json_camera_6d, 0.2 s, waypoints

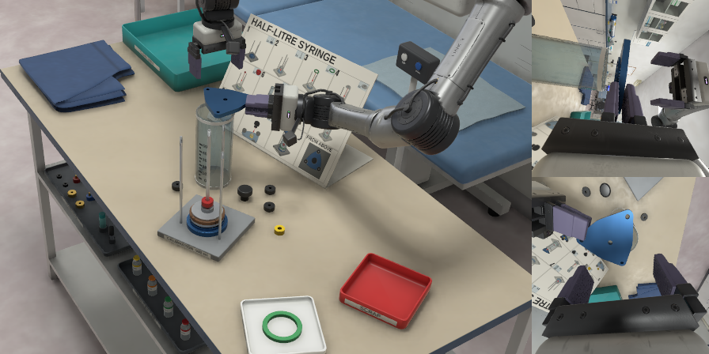R -109 -246 1799, -7 80 59, -85 27 -45, 94. L -34 -164 1847, -100 -9 1, 7 -81 -59, 10. Base. Camera 1191, 6 -80 -59
{"right": {"position": [-0.109, -0.246, 1.799], "rotation": [0.522, 0.536, -0.664, -0.850, 0.267, -0.454], "gripper": 0.094}, "left": {"position": [-0.034, -0.164, 1.847], "rotation": [-0.061, 0.585, -0.809, 0.067, -0.806, -0.588], "gripper": 0.010}, "base": [0.000, 0.000, 0.000]}

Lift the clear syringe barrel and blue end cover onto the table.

{"right": {"position": [-0.109, -0.246, 1.799], "rotation": [0.524, 0.538, -0.661, -0.849, 0.267, -0.456], "gripper": 0.094}, "left": {"position": [-0.054, -0.162, 1.850], "rotation": [-0.060, 0.586, -0.808, 0.069, -0.805, -0.589], "gripper": 0.000}, "base": [0.000, 0.000, 0.000]}
